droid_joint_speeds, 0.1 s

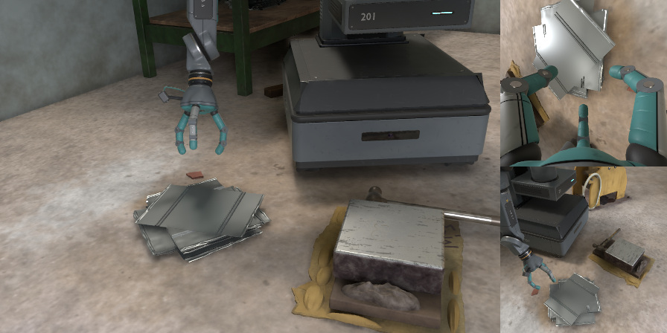R joints 79 79 95 89 37 1, 287 -466 120, 54 -5 -84, -84 7 -54, 87, tips 0 -52 147, 45 26 147, -45 25 147. Torso joints 38. Camera 1373 -303 607, -89 -3 -45, -1 100 -5

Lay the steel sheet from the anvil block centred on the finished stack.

[0.04, -0.11, 0.13, 0.03, 0.13, -0.07, 0.39, 0.000, 0.000, 0.000, 0.000, 0.000, 0.000, 0.000, 0.000, 0.000, 0.000]
